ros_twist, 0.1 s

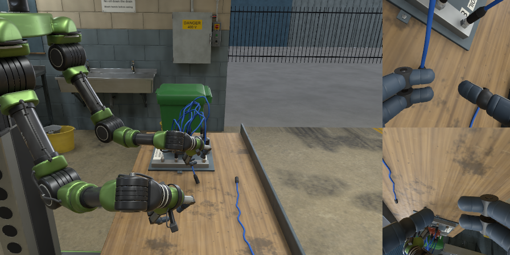R 593 -392 206, 7 56 -82, -93 -27 -26, 26, tips 0 -22 129, 12 21 130, -12 21 131. L 677 100 128, 18 54 -82, 87 30 39, 25, tips 0 22 129, 12 -21 130, -12 -21 130. Base. Camera 648 -1086 750, 0 93 -36, 100 1 1

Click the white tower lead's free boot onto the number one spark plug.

right_twist: {linear: {x: 0.000, y: 0.000, z: 0.000}, angular: {x: 0.00, y: 0.00, z: 0.00}}
right_gripper: {position: 0.026}
right_thumb: {thumb_x: 0.000, thumb_y: 0.000, thumb_z: 0.000}
right_index: {index_x: 0.000, index_y: 0.000, index_z: 0.000}
right_middle: {middle_x: 0.000, middle_y: 0.000, middle_z: 0.000}
left_twist: {linear: {x: -0.007, y: -0.029, z: -0.150}, angular: {x: -0.21, y: 0.32, z: 0.27}}
left_gripper: {position: 0.026}
left_thumb: {thumb_x: 0.000, thumb_y: 0.000, thumb_z: 0.000}
left_index: {index_x: 0.000, index_y: 0.000, index_z: 0.000}
left_middle: {middle_x: 0.000, middle_y: 0.000, middle_z: 0.000}
cmd_vel: {linear: {x: 0.000, y: 0.000}, angular: {z: 0.00}}
